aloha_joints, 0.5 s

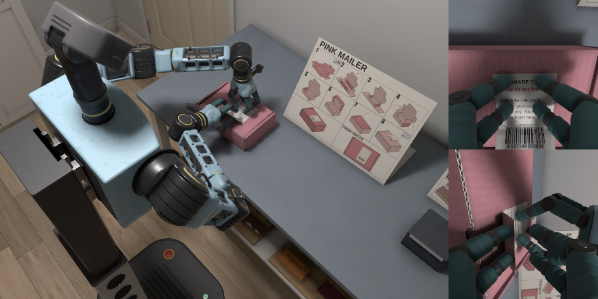R joints 28 1 -76 90 144 77 -102, 486 91 910, 91 5 -42, 42 3 91, 18, tips 18 -20 131, 19 14 131, -19 15 131, -19 -20 131. L joints 58 16 -62 68 52 -91 137, 557 94 889, 6 0 -100, 6 -100 0, 24, tips 19 20 131, 19 -20 131, -19 -20 131, -19 19 131. Torso joints 753. Base. Camera -136 -646 1981, 38 47 -80, 75 -66 -4
[1.010, 0.276, -1.088, 1.189, 0.912, -1.580, 2.389, 0.22, 0.019, 0.020, 0.131, 0.019, -0.020, 0.131, -0.019, -0.020, 0.131, -0.019, 0.019, 0.131, 0.482, 0.022, -1.325, 1.563, 2.514, 1.346, -1.781, 0.16, 0.018, -0.020, 0.131, 0.019, 0.014, 0.131, -0.019, 0.015, 0.131, -0.019, -0.020, 0.131, 0.753, 0.000, 0.000, 0.000]

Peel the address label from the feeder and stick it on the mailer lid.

[1.000, 0.277, -1.095, 1.183, 0.903, -1.563, 2.389, 0.22, 0.019, 0.020, 0.131, 0.019, -0.020, 0.131, -0.019, -0.023, 0.132, -0.019, 0.026, 0.134, 0.484, 0.016, -1.323, 1.551, 2.516, 1.341, -1.780, 0.17, 0.018, -0.019, 0.130, 0.019, 0.015, 0.131, -0.019, 0.015, 0.131, -0.019, -0.020, 0.130, 0.752, 0.000, 0.000, 0.000]
